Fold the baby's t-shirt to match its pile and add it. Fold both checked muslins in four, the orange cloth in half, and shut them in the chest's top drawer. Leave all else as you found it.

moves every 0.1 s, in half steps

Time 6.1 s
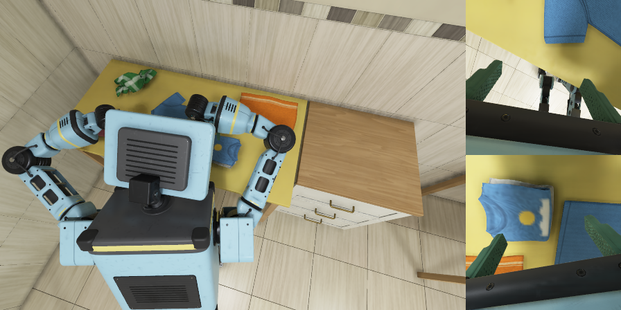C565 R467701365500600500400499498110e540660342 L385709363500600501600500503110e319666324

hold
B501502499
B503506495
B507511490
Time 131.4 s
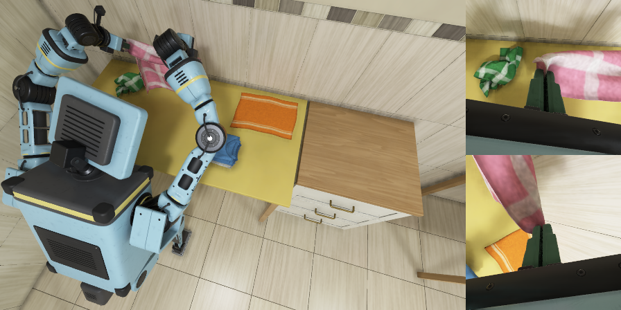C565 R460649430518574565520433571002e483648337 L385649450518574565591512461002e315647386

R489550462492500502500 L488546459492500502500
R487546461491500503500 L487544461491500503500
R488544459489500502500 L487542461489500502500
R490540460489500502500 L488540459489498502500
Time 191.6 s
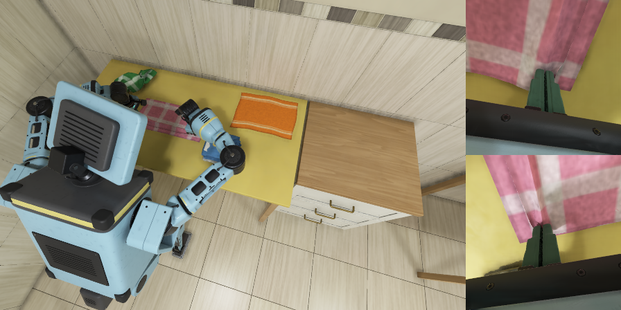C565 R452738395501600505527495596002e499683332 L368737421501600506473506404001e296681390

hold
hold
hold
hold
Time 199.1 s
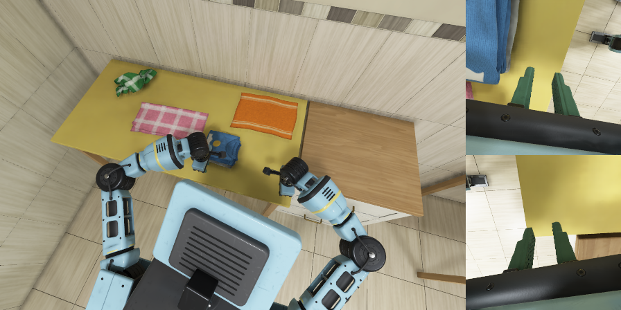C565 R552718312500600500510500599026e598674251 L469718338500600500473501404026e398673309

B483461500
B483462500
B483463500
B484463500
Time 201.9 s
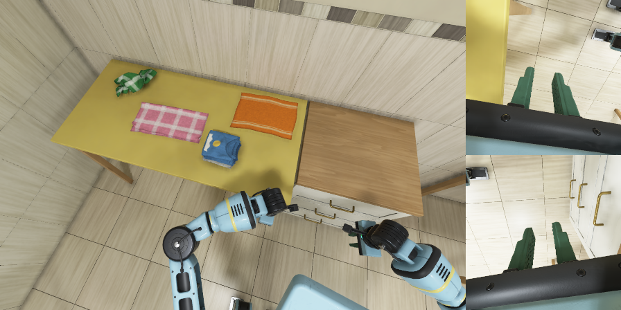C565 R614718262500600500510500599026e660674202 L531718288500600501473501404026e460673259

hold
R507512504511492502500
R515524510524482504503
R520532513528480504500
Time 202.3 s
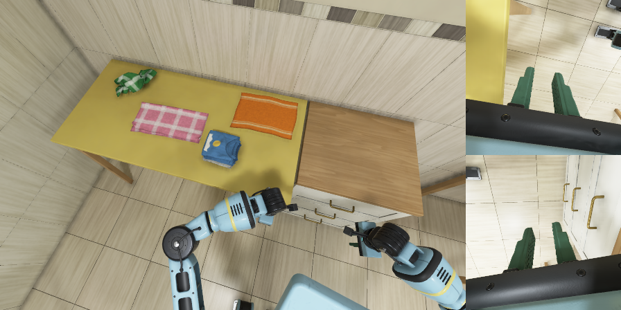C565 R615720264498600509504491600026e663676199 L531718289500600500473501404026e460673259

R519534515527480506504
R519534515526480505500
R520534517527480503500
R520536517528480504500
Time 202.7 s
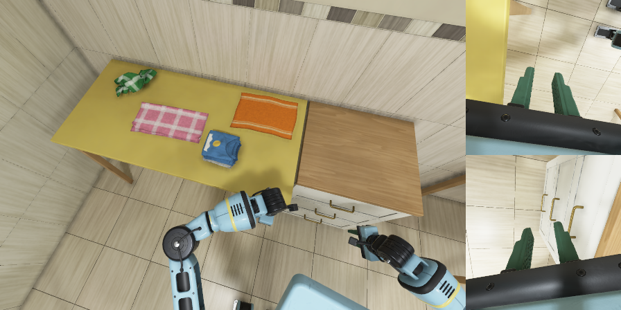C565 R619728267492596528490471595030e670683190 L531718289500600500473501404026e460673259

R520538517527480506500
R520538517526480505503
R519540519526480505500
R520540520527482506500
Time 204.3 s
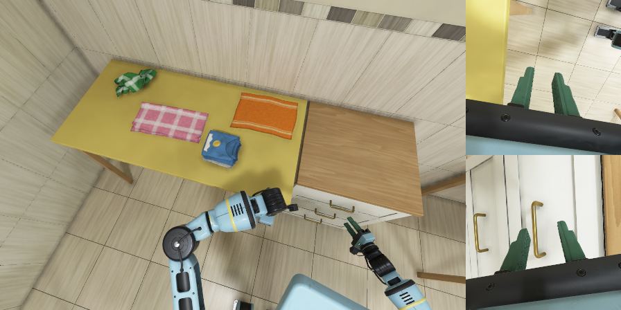C565 R641768289476539589499408540040e672723169 L531718289500600501473501404026e460673259

R533558531526516515500
R522540517516512508500
hold
hold
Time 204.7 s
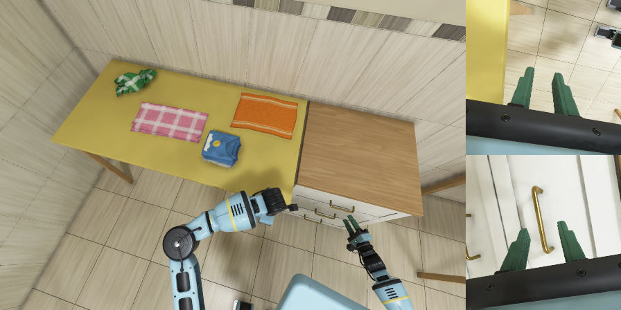C565 R646776293481527594507404529040e664737168 L531718289500600500473501404026e460673259

hold
R498508522502500501497
R494516542502500501496
R492516549
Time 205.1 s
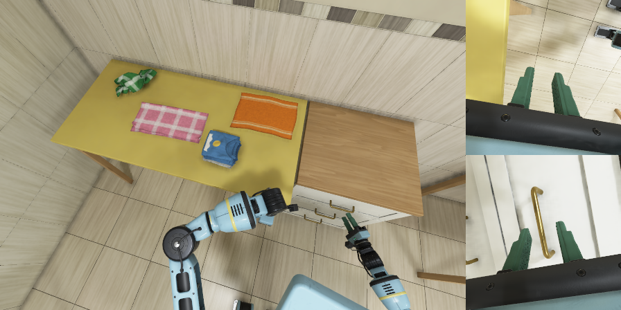C565 R645778297481526595508404528036e662737173 L531718288500600501473501404026e460673259

R492516549498500499494
R493514548e478486560
R492512545e477484557
R494508527e485490533
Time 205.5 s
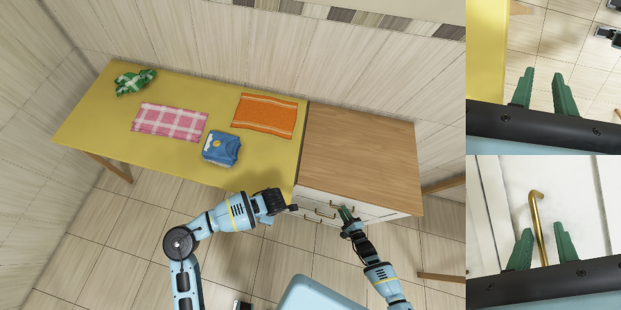C565 R643781308481526594508404528030e657735186 L531718289500600500473501404026e460673259

Re495496511
hold
R500498500500500500470
R500500500
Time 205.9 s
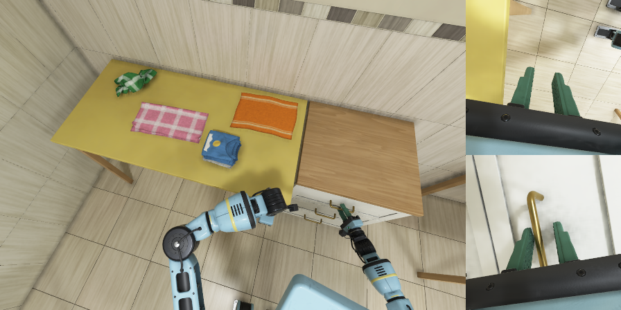C565 R643781309481526594508404528022e656734187 L531718288500600501473501404026e460673259

hold
hold
hold
hold
R498490496
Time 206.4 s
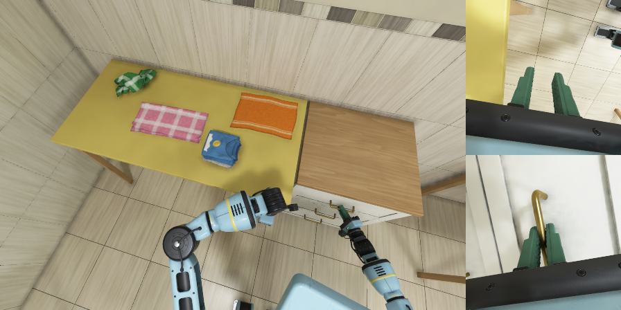C565 R643783308481527594508405529010e656734187 L531718289500600500473500404026e460673259

R496490488
R491490473
R489490462
R486490452
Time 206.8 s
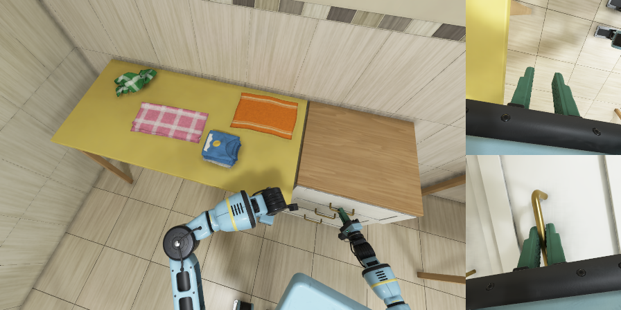C565 R641783304481527594508405529010e657738181 L531718289500600500473500404026e460673259

R483490446
R480490439
R479490434
R477490428
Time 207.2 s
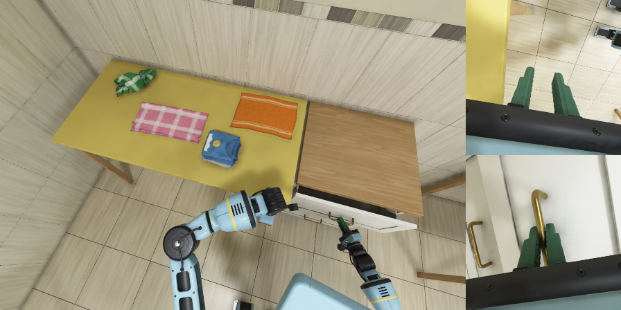C565 R638783291482528594508405529010e657746166 L531718289500600500473500404026e460673259

R476490423
R476490423e487526418
R476490423e481524419
R478490424
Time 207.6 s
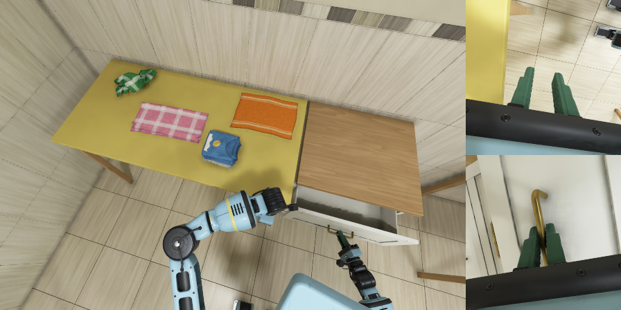C565 R633783274482528594508405530010e652753147 L531718289500600500473500404026e460673259

R476490423503498502500
R478490424
R478490424e482498424
R479490426
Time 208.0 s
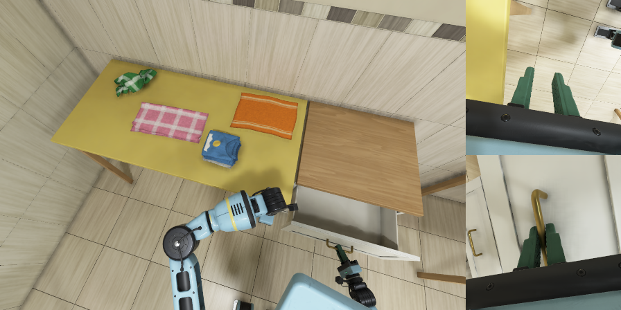C565 R629783258482528594508405529010e647755130 L531718289500600500473500404026e460673259

R481490430
R482490436e487488439
R485490443e488486445
R487490454
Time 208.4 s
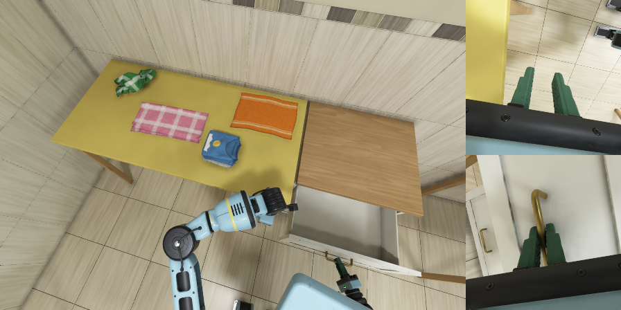C565 R625783244482527594508405529010e643754116 L531718289500600500473500404026e460673259

R491490463
R494490480
R498490492
hold
hold
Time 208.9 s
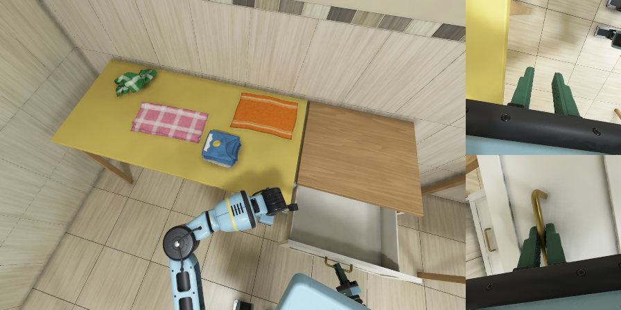C565 R623783239481527594508405529010e642752112 L531718289500600500473500404026e460673259

R497494486
R493498474
R492500468
R494500470
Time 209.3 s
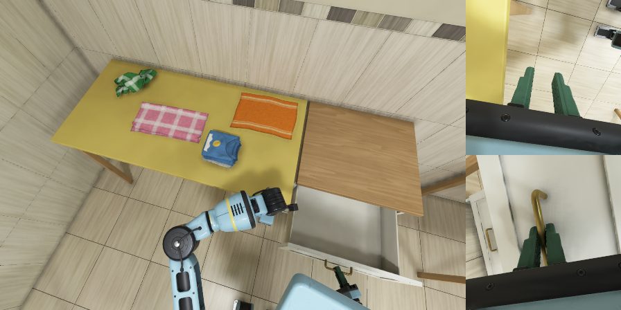C565 R622783235481526595508404528010e642751109 L531718289500600500473500404026e460673259

R496500481
hold
hold
R496500483
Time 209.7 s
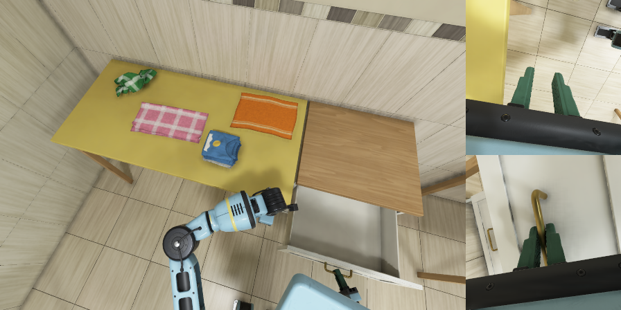C565 R622783233481526595508404528010e641750107 L531718289500600500473500404026e460673259

R492500471
R493500467
R492500471
R496500481
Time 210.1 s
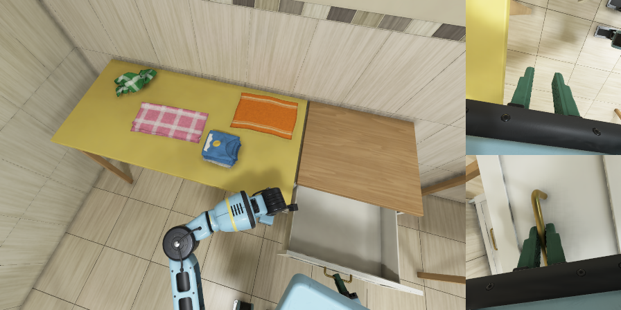C565 R620783228481526595508404528010e640747102 L531718289500600500473500404026e460673259

hold
hold
hold
R497500486
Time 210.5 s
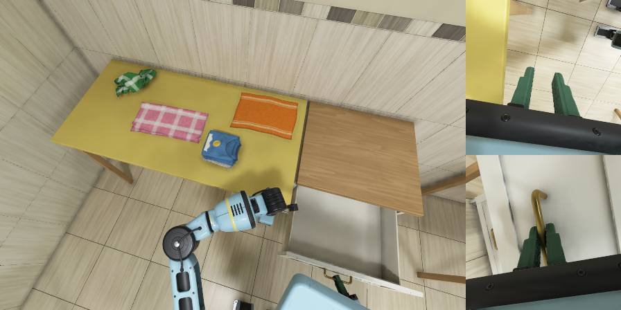C565 R620783227481526595508404528010e640747102 L531718289500600500473500404026e460673259

R494500472
R493500467
R494500470
R496500481
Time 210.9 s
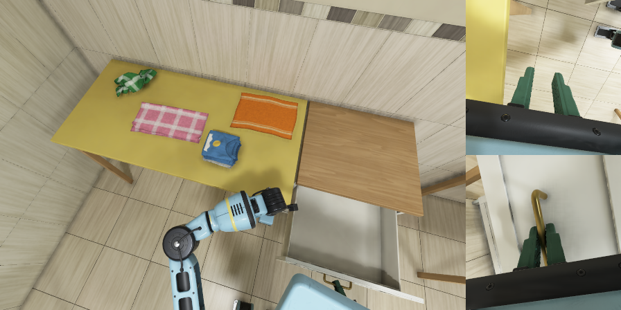C565 R618783222481526595508404528010e639744097 L531718289500600500473500404026e460673259

hold
hold
R500500496500500500524
hold
hold
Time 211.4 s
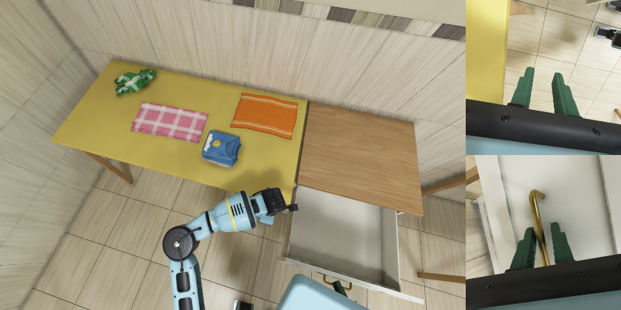C565 R618782221481526595507404527030e640743097 L531718288500600500473501404026e460673259

hold
R499504497499500502506
R503498481
R507490459500500500504
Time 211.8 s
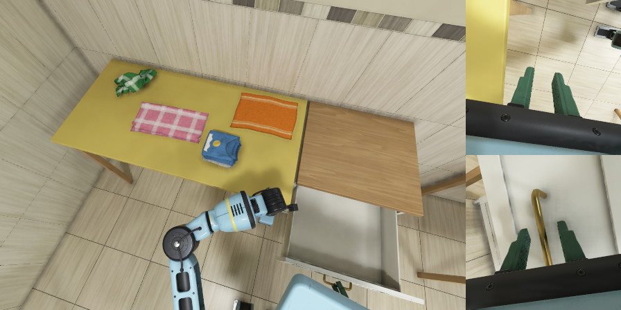C565 R619782219481526595508404528040e640742095 L531718289500600500473500404026e460673259

R510486447
R512486445
R507492467
hold
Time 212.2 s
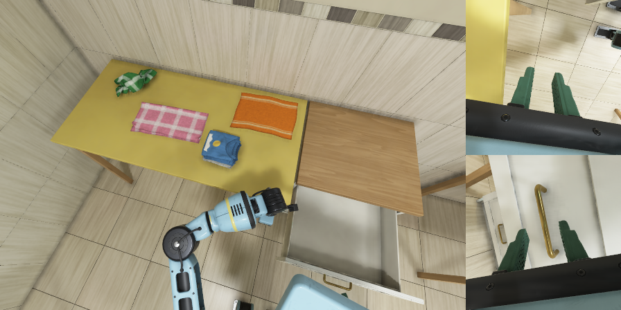C565 R621779209481526595508404528044e643731089 L531718288500600500473501404026e460673259

R500500500
hold
hold
B500501500
B500504500
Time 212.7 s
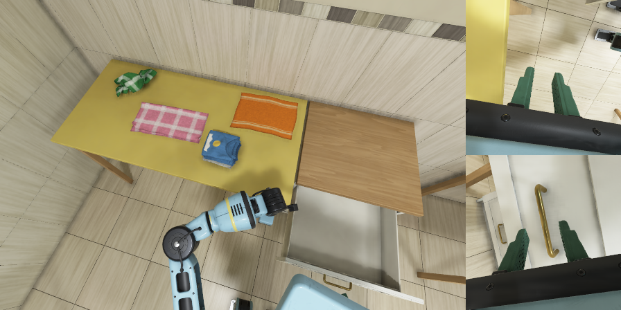C565 R621779209481526595508404528044e643731089 L531718289500600500473501404026e460673259

B499508500
B499511500
B499514500
B499517500
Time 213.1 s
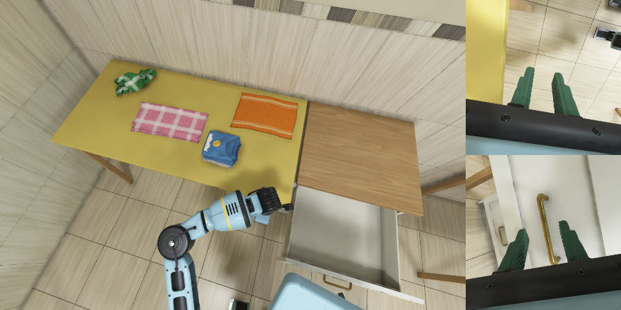C565 R616779210481526595508404528044e639731090 L526718289500600501473501404026e455673260

B498519500
B498522500
B498525500
B498527500
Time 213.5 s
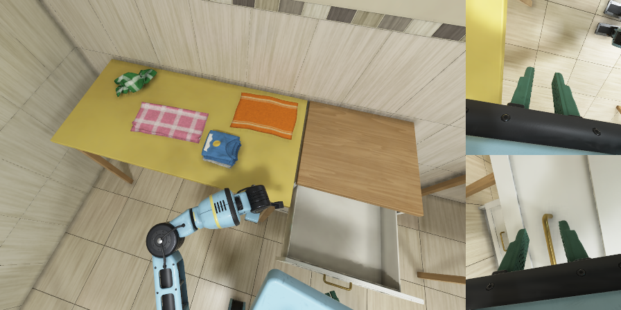C565 R607779212481526595508404528044e629731091 L517718291500600501473501404026e446673262

B498529500
B498532500
B498534501
B497535501
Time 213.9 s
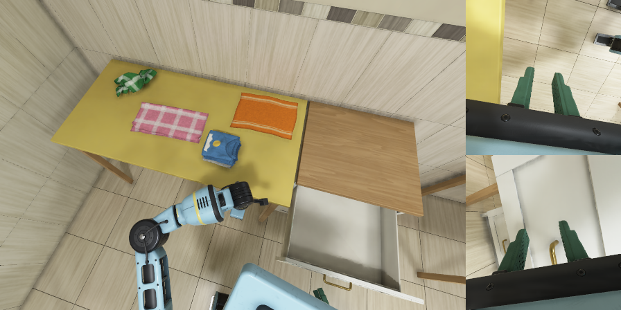C565 R593779215481526595508404528044e616731094 L503718294500600500473501404026e432673265

B497535500
B497536500
B497538500
B497539500
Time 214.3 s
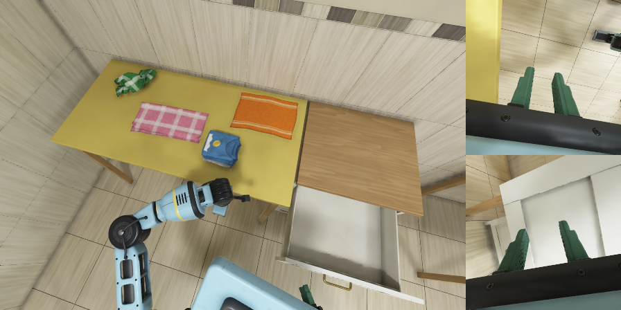C565 R577779218481526595508404528044e600731097 L487718297500600500473501404026e416673267

B497539500
B497538500
B497538500
B498538500
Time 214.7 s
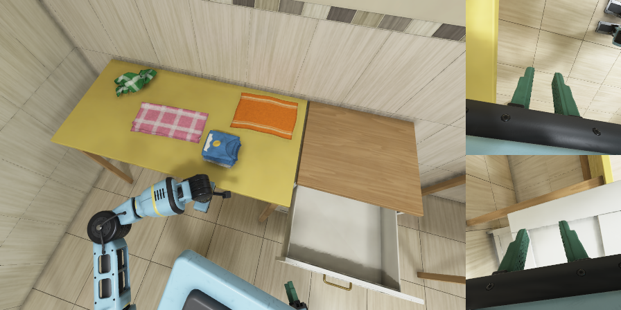C565 R560779221481526595508404528044e583731101 L470718300500600500473501404026e399673271

B498538500
B497537501
B497536501
B497534500
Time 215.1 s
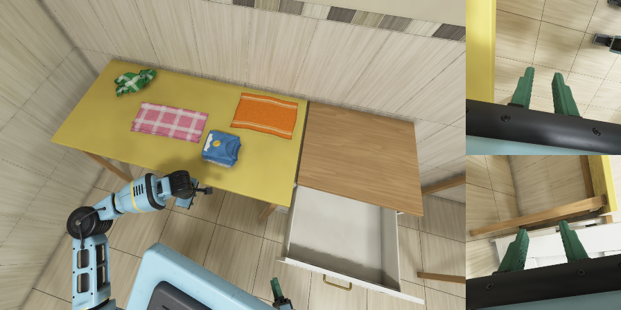C565 R544779224480526595508404528044e567731104 L454718303500600500473501404026e383673274

B498533500
B498531500
B498528500
B498526500
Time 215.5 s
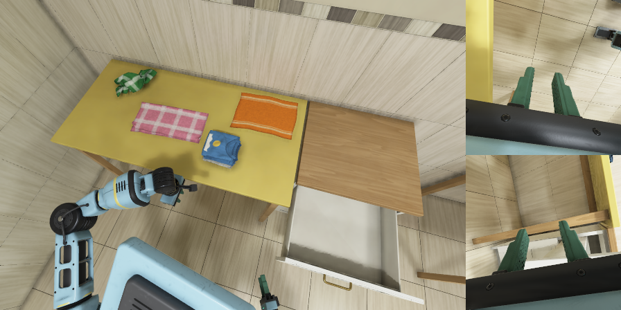C565 R530779227481526595508404528044e554731107 L440718306500600500473500404026e370673277

B498524500
B498521500
B499518500
B499516500
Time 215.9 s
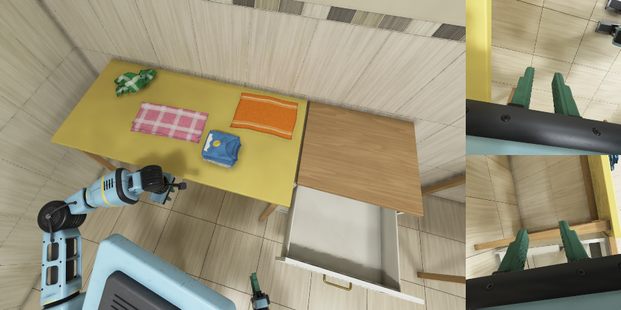C565 R521779229481526595508404528044e544731108 L431718308500600500473501404026e360673278

B499513500
B499510500
B499506500
B500503500
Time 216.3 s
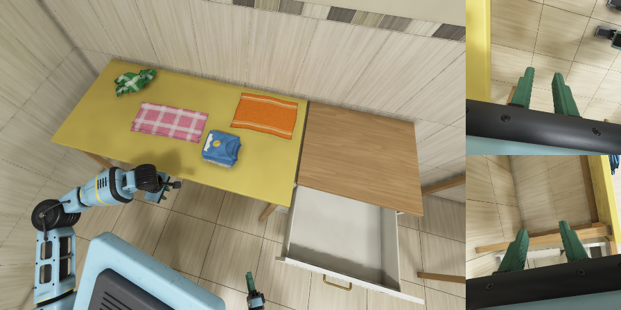C565 R517779230481526595508404528044e540731109 L426718309500600500473501404026e356673279

hold
hold
hold
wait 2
R499500502499500502500
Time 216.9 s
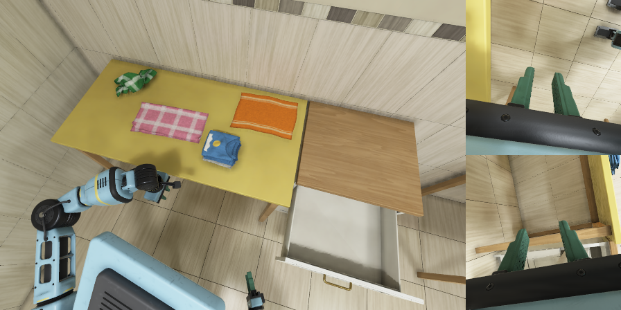C565 R517779230480526595508404528044e540731109 L427718309500600500473501404026e356673279

R497500505500500504500
R496500509498502506500
R495502511499502509500
R493502515497502512500
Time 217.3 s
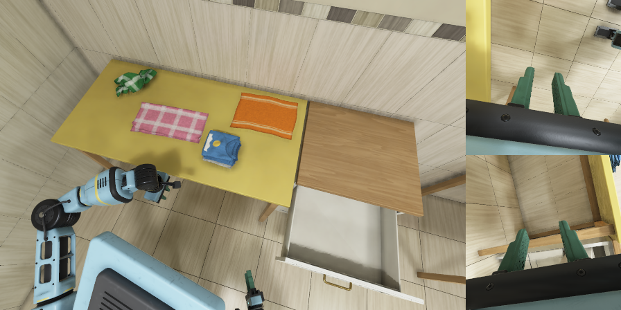C565 R516779231480526595513405528044e539733111 L426718309500600500473501404026e356673279

R491502518497502515500
R489500521496502517500
R486500525495500518500
R484500528496500521500
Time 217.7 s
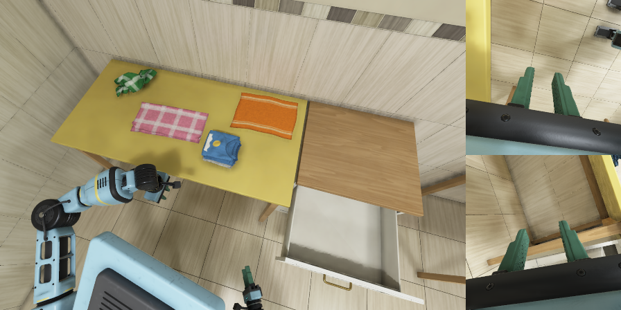C565 R513780236478526594525408531044e539737114 L426718309500600500473501404026e356673279

R482500531494502524500
R478498534494502527500
R476496537493500529500
R472496539492498531500e507526538
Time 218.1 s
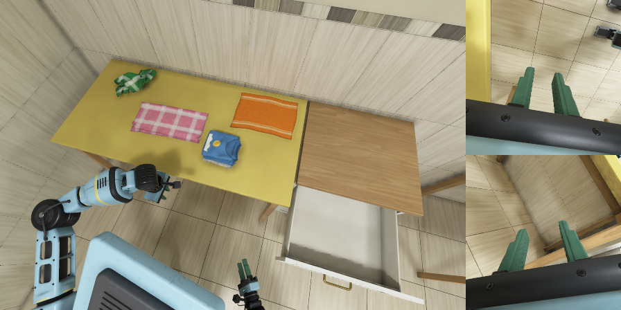C565 R509779243473525593543417535044e538743120 L426718309500600500473501404026e356673279

R468492541491498532500e508528543
R466488545491498532500e504528545
R462486547488496533500e503530550
R460484548487494535500e506528554
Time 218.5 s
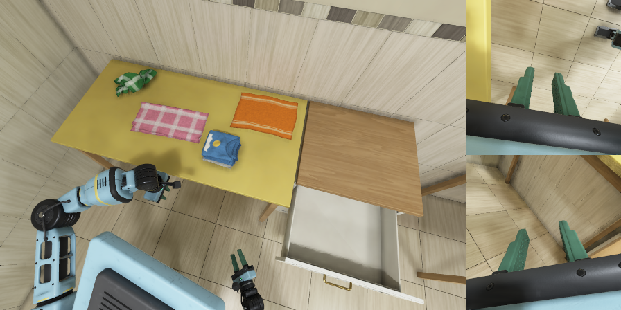C565 R501777253465524591561433542044e539750130 L426718309500600501473501404026e356673279

R456482545486494536500e504526557
R451476547486492536500e505524563
R448472547484490535500e505522565
R446470546481490533500e506520571
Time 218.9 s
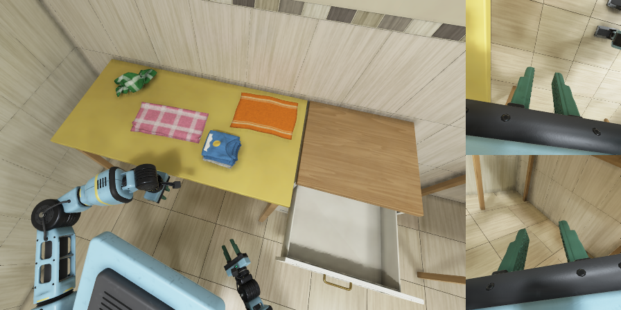C565 R490772264454523586574457552044e540756144 L426718309500600500473501404026e356673279

R443466544479488532500e507514574
R441464540479486532500e508510576
R438460536478486531500e510506580
R439460532475484527500e509502582
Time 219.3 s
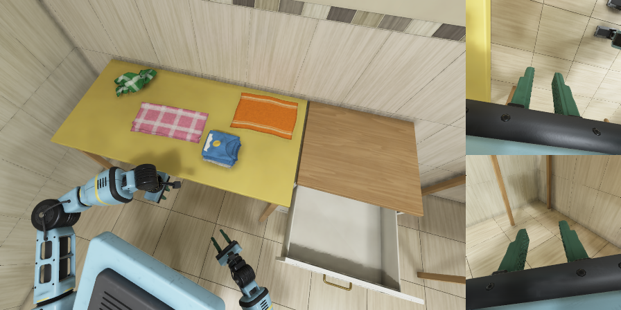C565 R477764273440523577575485564044e541758160 L426718309500600500473500404026e356673279

R438458529472484525500e507494585
R440458523471484522500e508488586
R442458520470484516500e508484586
R443458515470484514500e507478585
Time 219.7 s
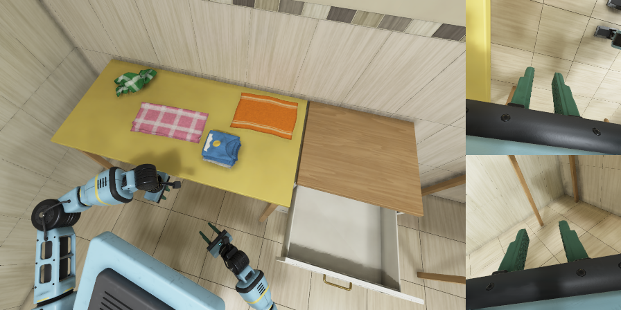C565 R464755278427528563567512573044e542757179 L426718309500600500473500404026e356673279

R446458510469484511500e507470585
R449462505468484505500e507464585
R454464501466488502500e506460583
R459466497466490497500e505454580
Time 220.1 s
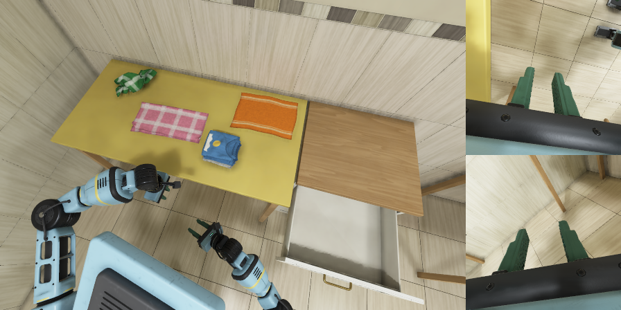C565 R452747280420537546558534574044e544749198 L426718309500600500473500404026e356673279

R466468494467492493500e503448576
R471472493468494491500e502444570
R477476492467496488500e501438568
R484478492468500484500e501434565
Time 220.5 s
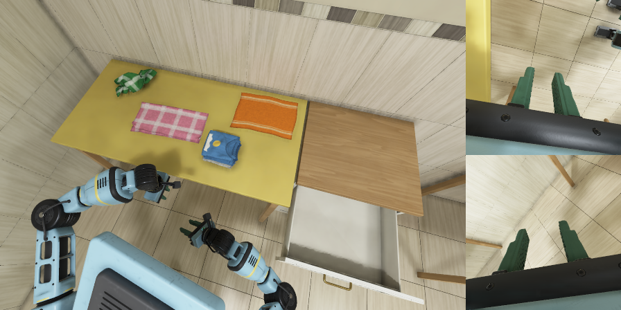C565 R445740278421553531558548566044e544737214 L426718309500600500473500404026e356673279

R489478491471502482500e500432559
R497480491474506478500e498430554
R503482492475510476500e497428548
R509482494476512475500e496428543
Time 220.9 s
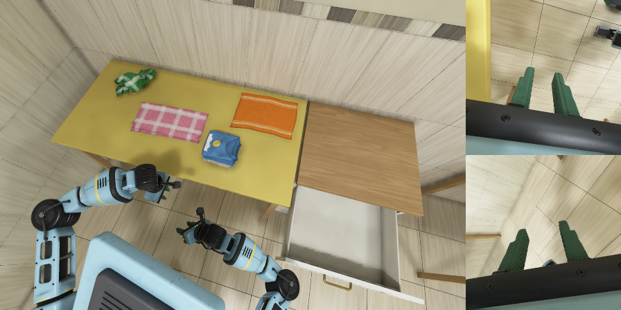C565 R444736276432570521568551553044e544722226 L426718309500600500473500404026e356673279

R513484494479514474500e495428537
R518484495480516475500e497426531
R521482497483518475500e494426527
R524480499486520474500e492430523
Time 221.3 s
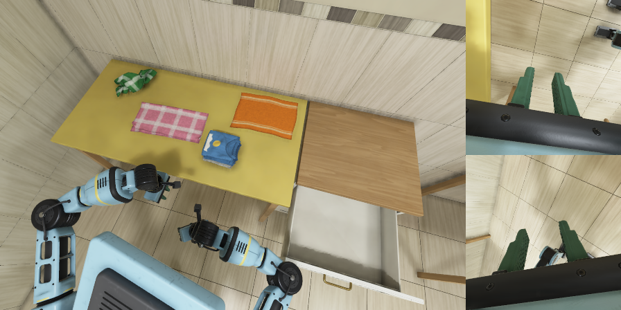C565 R448733275449584517583543536044e543706233 L427718309500600500473501404026e356673279

R527480499489520474500e490430520
R529480500490522475500e490432515
R529478500492522476500e490434512
R531478501494522477500e493440507
